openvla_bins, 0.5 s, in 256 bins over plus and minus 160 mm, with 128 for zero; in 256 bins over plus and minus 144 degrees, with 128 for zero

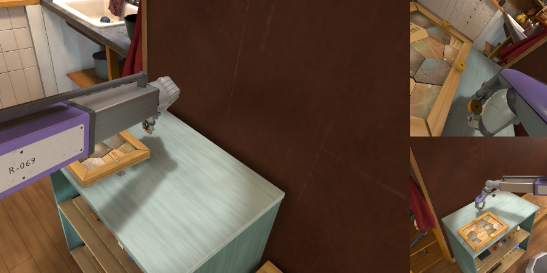R -202 -32 1107, -9 81 59, -49 -55 68, 20, tips 16 29 122, 24 63 123, 6 65 123, -8 28 66, -17 30 58. Base. Camera 719, 10 -81 -58

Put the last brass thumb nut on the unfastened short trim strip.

107 149 94 132 100 107 14 128 128 128 128 128 128 128 128 128 128 129 127 128 128 128 128 128 128
